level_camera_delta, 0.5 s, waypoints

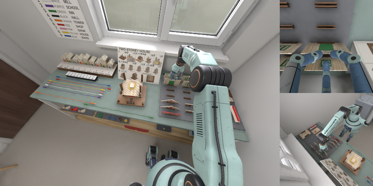R 299 617 562, 0 100 0, -77 0 64, 21, tips 0 -19 147, 16 9 147, -16 9 146. Base. Camera 1478, 0 84 54, 100 0 0

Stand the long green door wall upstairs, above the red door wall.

R501543499501500500501t500500500i500500500m500500500 B500500500
